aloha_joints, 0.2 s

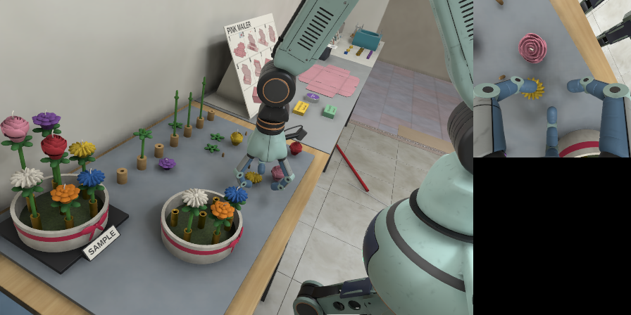R joints -5 24 130 -13 23 -96, 322 13 37, -8 -8 -99, -39 92 -4, 52, tips 0 -34 135, 29 17 136, -29 17 136. Torso joints 249. Base. Camera 186 638 512, 26 -79 -55, -89 -42 18
[-0.089, 0.419, 2.263, -0.222, 0.397, -1.677, 0.36, 0.000, -0.034, 0.135, 0.029, 0.017, 0.136, -0.029, 0.017, 0.136, 0.249, 0.000, 0.000, 0.000]

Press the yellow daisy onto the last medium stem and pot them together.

[-0.081, 0.397, 2.263, -0.197, 0.410, -1.670, 0.37, 0.000, -0.034, 0.135, 0.030, 0.017, 0.136, -0.030, 0.017, 0.136, 0.249, 0.000, 0.000, 0.000]
